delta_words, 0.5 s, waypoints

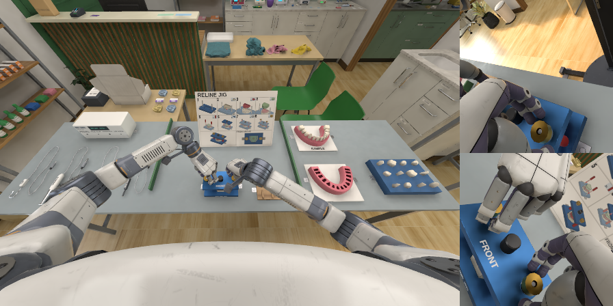R 21 619 307, 2 100 0, -55 1 83, 35, tips 15 22 124, 24 72 125, 6 72 126, -10 40 66, -22 39 60. L -103 618 307, 0 100 0, -80 0 60, 34, tips 15 -22 124, 24 -71 125, 6 -72 125, -10 -40 66, -21 -39 60. Base. Head 0 54. Camera 712, 0 81 58, 100 0 0

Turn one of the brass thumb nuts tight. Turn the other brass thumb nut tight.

R right 1 up 1 tipnear 1 ccw 62 open 1t500499500i500500500r500500500l500500499 L left 1 near 1 ccw 62 open 1t500500500i500500500m500500500r500500499l500500499 B500500500
